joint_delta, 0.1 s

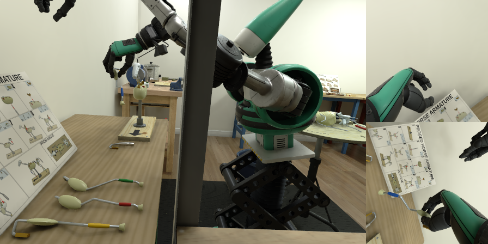R joints 129 6 -93 77 65 -80 37, 610 62 1125, 35 -39 -85, 87 47 15, 7, tips 14 35 124, 24 57 126, 6 58 125, -10 43 56, -22 42 51. L joints 117 30 -58 54 66 -63 14, 744 206 1286, 49 -18 -85, -85 12 -51, 22, tips 15 -28 124, 24 -65 125, 7 -65 125, -10 -40 66, -22 -39 59. Torso joints 189. Base. Camera 410 889 1190, -5 -96 -26, -100 4 7

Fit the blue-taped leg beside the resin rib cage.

R482479464485460492525493t503514496i499492498m500495498r500500500l501499501 L420608513689455564616501t500500500i500500500m500500500r500500500l500500500 B500500500
